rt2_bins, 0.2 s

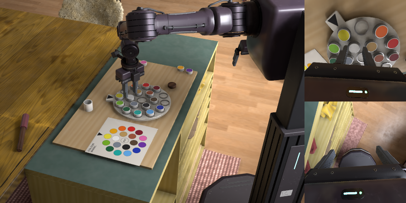R 376 -24 87, 27 1 -96, 1 -100 -1, 110. L 276 517 59, 0 0 -100, 49 -87 0, 38. Base. Camera -1139 719 1100, 78 -16 -61, -19 -98 2

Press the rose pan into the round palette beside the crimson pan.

0 128 128 128 128 128 128 0 149 119 135 127 129 110 158 128 128 128
